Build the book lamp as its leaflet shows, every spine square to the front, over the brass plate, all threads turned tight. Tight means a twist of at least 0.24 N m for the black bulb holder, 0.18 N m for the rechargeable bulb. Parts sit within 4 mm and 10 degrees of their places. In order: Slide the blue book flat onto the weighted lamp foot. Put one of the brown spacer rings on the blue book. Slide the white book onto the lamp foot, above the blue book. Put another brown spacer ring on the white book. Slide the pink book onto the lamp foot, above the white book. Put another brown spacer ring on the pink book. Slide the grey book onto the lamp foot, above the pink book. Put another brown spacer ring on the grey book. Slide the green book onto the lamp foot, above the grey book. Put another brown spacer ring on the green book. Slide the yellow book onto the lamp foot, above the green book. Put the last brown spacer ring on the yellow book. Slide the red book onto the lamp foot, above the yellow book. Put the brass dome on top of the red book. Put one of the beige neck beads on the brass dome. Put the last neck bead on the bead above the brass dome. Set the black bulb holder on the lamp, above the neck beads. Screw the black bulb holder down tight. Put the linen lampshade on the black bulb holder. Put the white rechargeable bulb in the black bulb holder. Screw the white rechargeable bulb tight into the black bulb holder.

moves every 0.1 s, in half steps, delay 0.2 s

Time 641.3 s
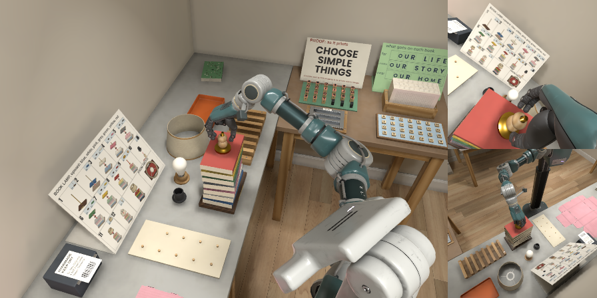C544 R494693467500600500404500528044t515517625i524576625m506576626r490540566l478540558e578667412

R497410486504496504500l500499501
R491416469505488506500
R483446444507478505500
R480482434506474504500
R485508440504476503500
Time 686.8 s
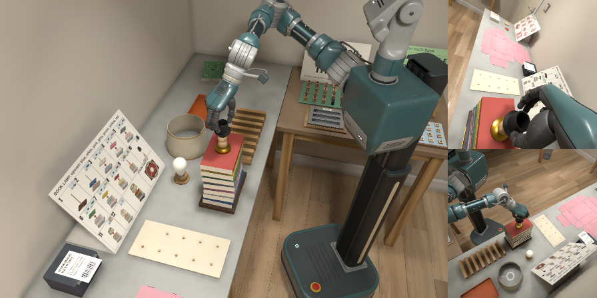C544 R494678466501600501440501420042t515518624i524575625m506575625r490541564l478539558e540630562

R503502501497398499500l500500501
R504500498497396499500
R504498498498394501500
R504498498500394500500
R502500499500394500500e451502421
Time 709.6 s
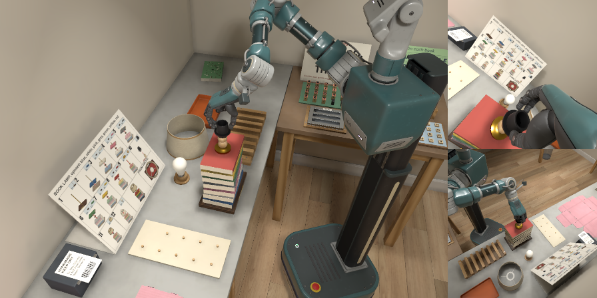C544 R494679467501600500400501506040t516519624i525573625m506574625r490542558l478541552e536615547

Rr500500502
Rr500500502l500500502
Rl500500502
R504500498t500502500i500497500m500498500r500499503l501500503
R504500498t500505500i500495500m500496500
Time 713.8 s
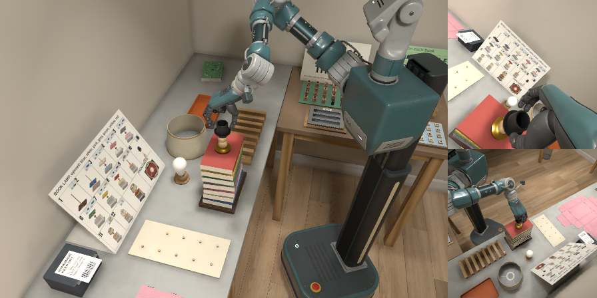C544 R494678466501600500401501514045t515517624i524577625m506577625r490540566l478539559e535612543

R496444509498488492500t501500500i500499500m500498500r500500501l501500500
R479466529498478487500t500502500i500496500m500495500r500500501e519516542
R460496549496470484500t500502501i500496500e515540557
R445524568495468485500i500496500e515558566
R436540577493468490500t500501500i500500501e514566563
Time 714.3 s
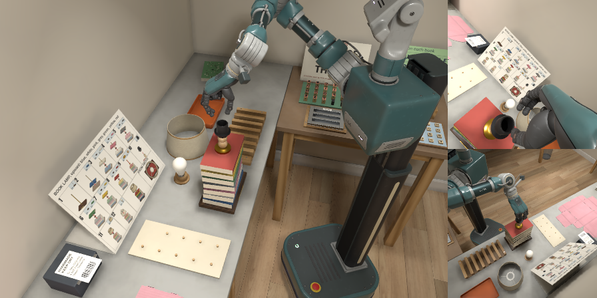C544 R489668472510600499400510500029t515524624i524568625m506567625r490540566l479539559e539614551

R434548578495470494500t501513497i499494499m500493498r500500498l500500499e513564552
R436552573496474497500t500502500i500499500m500499500r499500500l499500500e509558540
R436558568496476502500m500502501l500500501e506552530
R436560568496476502500t499495501r500500501l500500501e505546524
R437566566497476504500e498544514
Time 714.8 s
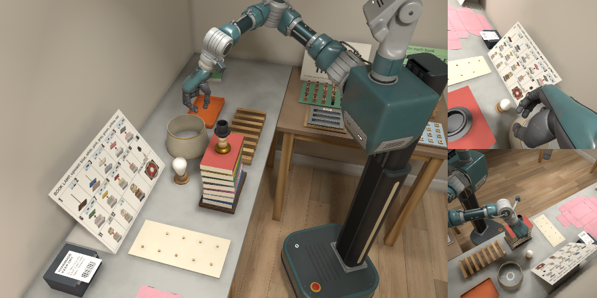C544 R472680492516599498405515474021t516529624i523565625m506565625r490540566l478539560e542629563

R438568563498478505500e492542506
R438572558498478505500e486538498
R438574554496476506500
R440580550498474510500
R445584546499474512500
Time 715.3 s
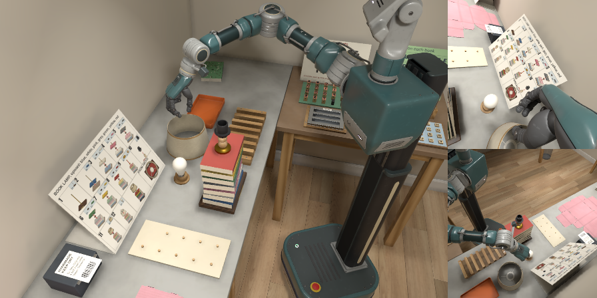C544 R454699509514599498412512454024t515527624i524566625m506567626r490540566l478539560e539640564

R452584538499472512500
R461580529500472513500
R477564516502476513500
R492544506503482510500
R500520500501490506500
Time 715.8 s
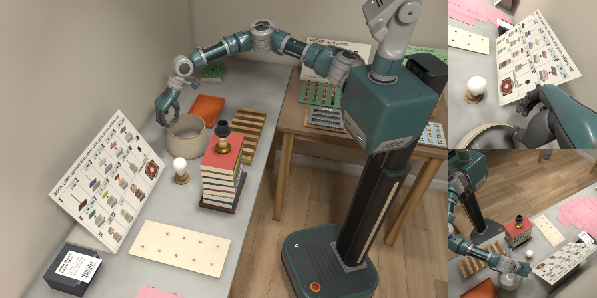C544 R442720518505600500425504434024t515527624i524566625m506567626r490540566l478539560e533653560

hold
hold
hold
hold
R503516501
R502532504e490512489
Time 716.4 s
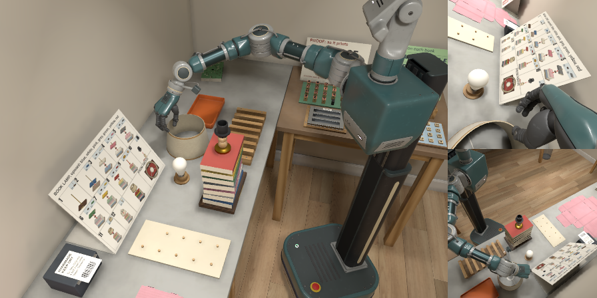C544 R441723518502600501428502431024t515527624i524566625m506567626r490540566l478539560e533655559

R500540504
R501534502
R503532501
R504526498
R504524498
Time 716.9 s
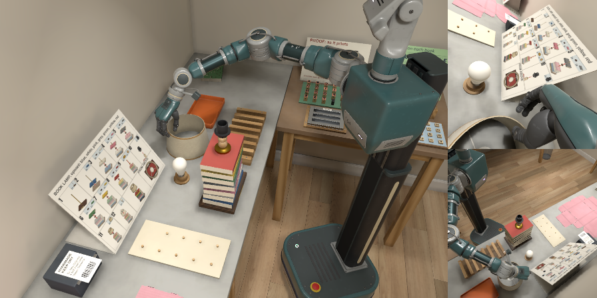C544 R441731520502600501428502431024t515527624i524566625m506567626r490540566l478539560e532658558

R504522498
R504514498
hold
R504498498
hold
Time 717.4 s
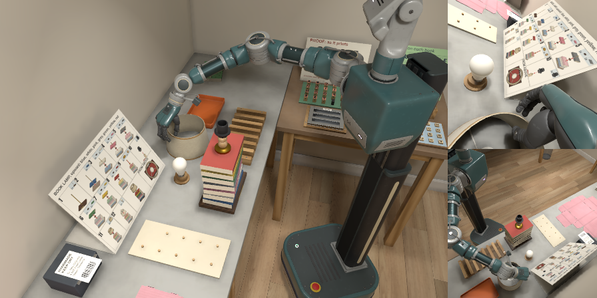C544 R441737519502600501428502431024t515527624i524566625m506567626r490540566l478539560e531661557

Rt500503500i500497500m500496500
Rt500505500i500495500m500494500
R504500498i500494500m500494500
Rt500504500i500494500m500494500
Rt500504500i500494500m500494500
Rt500504500i500494499m500494499
Rt500504500i500494499m500494499
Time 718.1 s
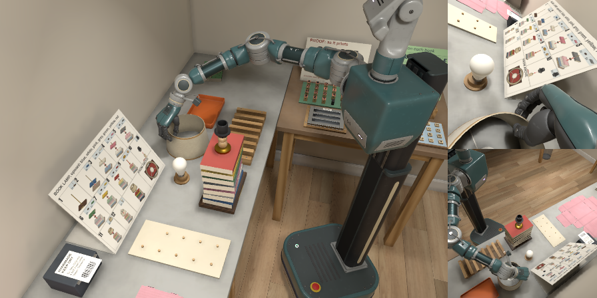C544 R441737520502600501428502431009t515534624i524558626m507558626r490540566l478539560e531661557

Rt500504500i500495500m500500499
Rt500504500
Rt500501500i499500500m500499500
Rt501513495i498495497m499492497r500500498l501500498
Rt503525489i497488494m499486494r500500497l501500497
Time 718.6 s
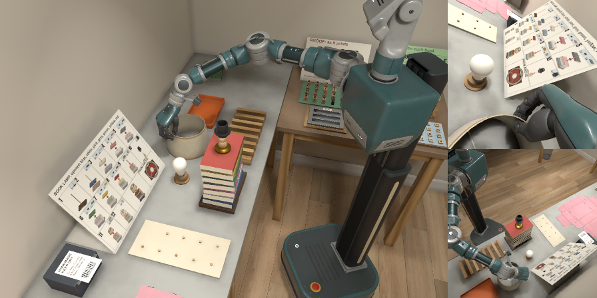C544 R441737519502600501428502431001t515537625i524553626m507555625r490540566l478539560e531661557

Rt504532483i496484492m498484491r500500497
Rr500500497l501500497
R504498498t504532483m497485492r500500497
Ri493488494r500500497l501501498
Rm497484491r500500497l500500498
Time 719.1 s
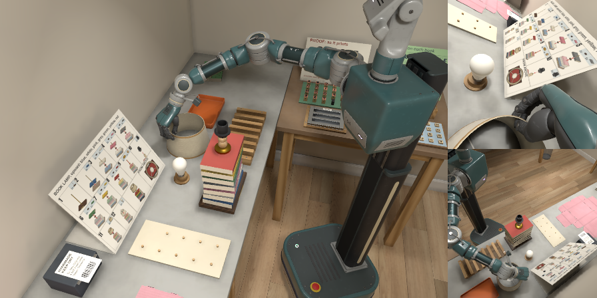C544 R441737520502600501428502431000t516539624i527549624m508552624r490540562l479539556e531661557

hold
Ri493487494r500501497l500500498
hold
R502488499
R502474499i496485492r499501499l500501499
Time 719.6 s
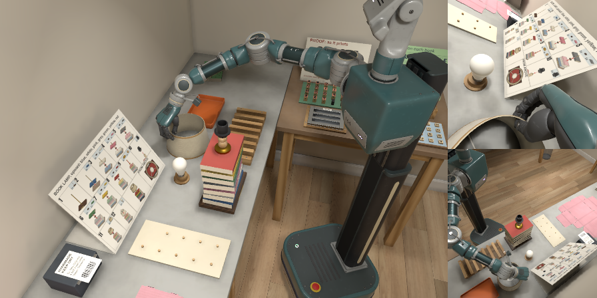C544 R441738519502600501428502431000t515539624i523551625m507552625r490541558l479539553e531661557

R504454498
R504436496500498500500
R504414489502494499500m498486492r500501499l500501499e499462503
R503398480504492498500e496454496
R505390470504492498500e497454495
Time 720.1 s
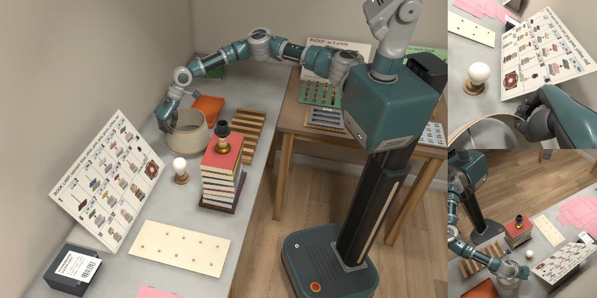C544 R441725519502600501429502430000t515539624i523551625m506551624r490542557l478541551e532656559

R509390464503492496500e495456489
R511392461501492497500
R516396456501492497500
R519396454502494499500
R522398451502494499500
